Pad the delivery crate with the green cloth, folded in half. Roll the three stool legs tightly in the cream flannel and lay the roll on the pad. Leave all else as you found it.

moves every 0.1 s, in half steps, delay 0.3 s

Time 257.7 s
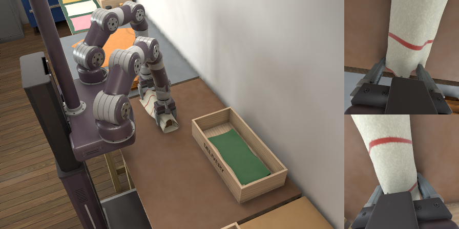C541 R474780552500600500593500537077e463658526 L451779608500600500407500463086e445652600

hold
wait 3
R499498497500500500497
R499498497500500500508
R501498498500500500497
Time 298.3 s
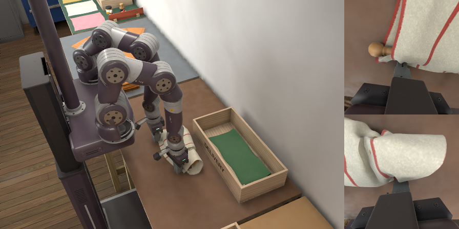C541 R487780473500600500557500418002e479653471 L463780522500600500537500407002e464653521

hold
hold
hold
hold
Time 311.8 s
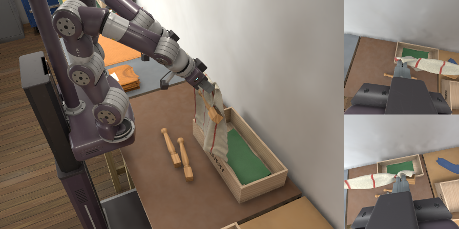C541 R520664465557579523537500407002e423594462 L500664515557579523537501407002e414594538

R459492548 L461492549
R460492557 L460492555
R463494565 L463496565
R465498574 L465498574
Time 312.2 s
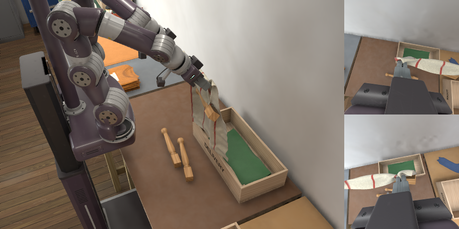C541 R515663471558579522536499407002e416595460 L495663522557579523537500407002e407593542

R466498583 L466498583
R466498588 L465498585
R466498590 L465500587
R466498590 L467500588
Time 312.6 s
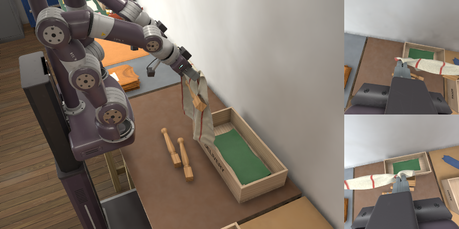C541 R508663486558579522536499407002e412596451 L488663537557579522536500407002e395592549

R466500590 L466498588
R464500589 L466498588
R464498589 L465498587
R468500584 L473500567
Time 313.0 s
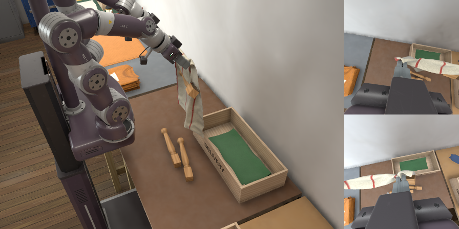C541 R500663505558579521536499407002e422594445 L480663556557579522536500407002e382594549

R481500553 L486500533503496499500
hold
L500498500502500501500
hold
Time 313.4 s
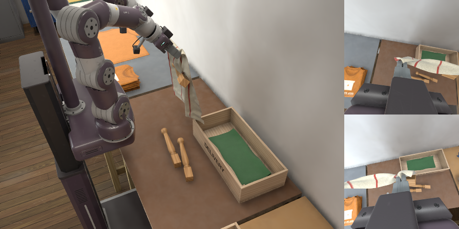C541 R494663521558579522536499407002e431593451 L475663569557579523538500407002e377595543

hold
L500500500
R499498502
hold
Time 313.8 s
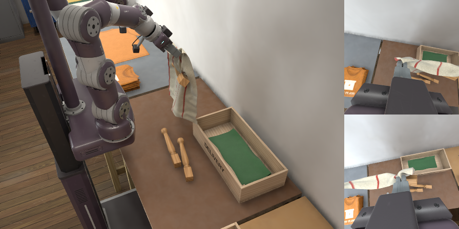C541 R494663521557579522537500407002e431593451 L475663569557579524537501407002e377595543

hold
hold
hold
hold
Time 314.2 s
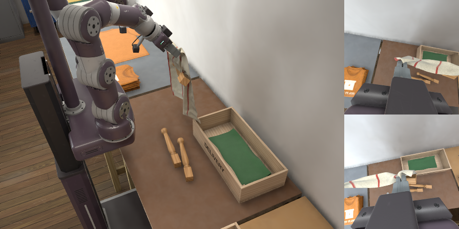C541 R494663521557579522537499407002e431593451 L475663569557579524537501407002e377595543

hold
hold
hold
hold
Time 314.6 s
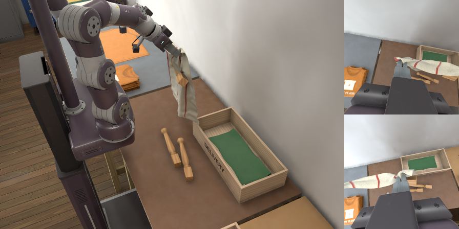C541 R494663521557579522537499407002e431593451 L475663569557579524537501407002e377595543

hold
hold
hold
hold
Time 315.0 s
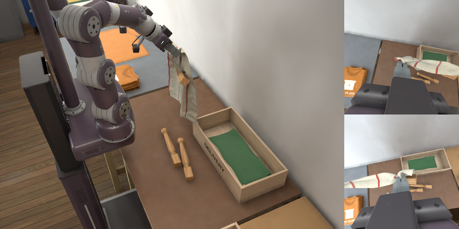C541 R494663521557579522537499407002e431593451 L475663569557579524537501407002e377595543

hold
hold
hold
hold
